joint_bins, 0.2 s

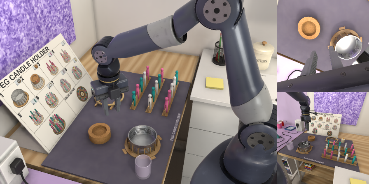R joints -24 32 84 0 65 42, 476 187 965, -1 0 -100, -31 -95 0, 30. Torso joints 480. Base. Camera -78 623 1567, 56 -57 -60, -72 -70 -1

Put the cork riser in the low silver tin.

129 152 107 128 125 140 20 128 128 128 128
